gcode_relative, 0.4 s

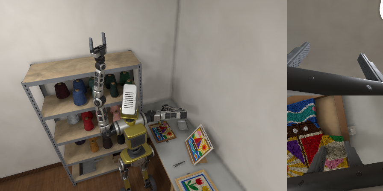R 216 -434 64, 3 23 -97, 99 -14 0, 42. L 111 142 1155, -8 -5 100, -58 81 -1, 110. Base. Camera -1026 360 1473, 74 -35 -58, -44 -90 -3

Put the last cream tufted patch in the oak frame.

T1 G91 G1 X-0.7 Y-1.8 Z-14.1 A0.3 B0.4 C-0.4 S37.1
